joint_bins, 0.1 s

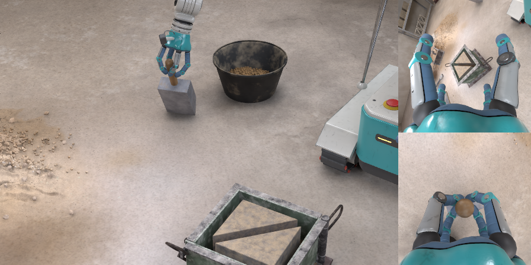R joints 16 84 -62 72 48 9 173, 310 -682 191, 40 -7 -92, -59 -78 -20, 20, tips 0 -11 119, 11 0 119, 0 22 121, -22 0 122. L joints 36 40 -17 110 89 -63 27, 474 112 412, 6 -88 -47, -100 -1 -9, 126, tips 0 73 123, 73 0 123, 0 -73 123, -73 0 123. Torso joints 13. Camera 1572 462 1168, -63 -52 -58, -62 79 -3

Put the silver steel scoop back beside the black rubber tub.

158 128 95 130 128 117 130 11 128 128 128 128 128 128 128 128 128 128 128 128 128 128 128 128 128 128 128 255 128 128 128 128 128 128 128 128 128 128 128 128 128
